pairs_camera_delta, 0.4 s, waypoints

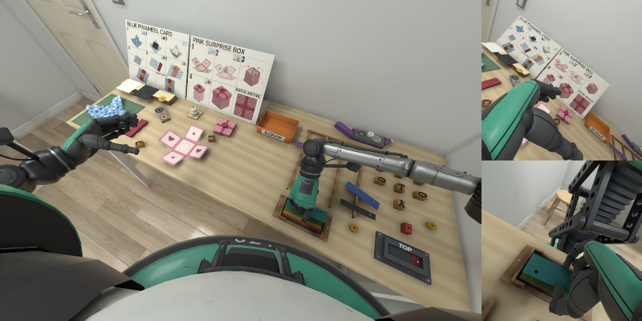R 221 165 577, 21 63 75, -44 75 -50, 20, tips 16 23 107, 17 71 108, 6 44 66, -10 42 59, -22 41 54. L -279 -70 445, 88 -9 46, 33 81 -49, 96, tips 15 12 123, 21 -106 124, 4 -106 125, -13 -107 122, -28 -104 102. Base. Camera 618, 0 -55 -84

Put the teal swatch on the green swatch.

R: position x=+1 y=+8 z=+10 rotation rx=-0.1 ry=+0.1 rz=-0.1 grip=-15 thumb thumb_x=+0 thumb_y=+4 thumb_z=-1 index index_x=+0 index_y=-4 index_z=-1 middle middle_x=+0 middle_y=+0 middle_z=-1 ring ring_x=+0 ring_y=+0 ring_z=+0 little little_x=+1 little_y=+0 little_z=+0 | L: position x=+0 y=+0 z=+0 | base forward=+0 left=+0 turn_left=+0.0
